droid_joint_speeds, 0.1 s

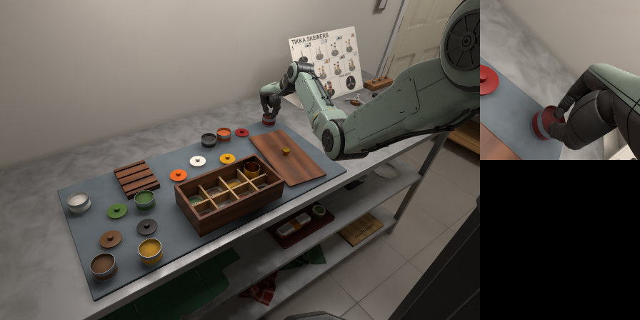R joints 59 32 67 11 -60 -29, 491 -591 59, -4 -14 -99, 82 -57 5, 1, tips 20 41 147, 22 70 149, 8 53 90, -13 48 80. Torso joints 736. Base. Camera 255 468 704, 24 -73 -64, -94 -35 5

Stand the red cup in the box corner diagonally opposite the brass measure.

[0.00, 0.01, -0.02, 0.00, 0.01, 0.00, 0.74, 0.005, -0.040, -0.007, -0.008, 0.041, -0.008, 0.000, 0.000, 0.000, 0.000, 0.000, 0.000, 0.000, 0.000, 0.000, 0.00]
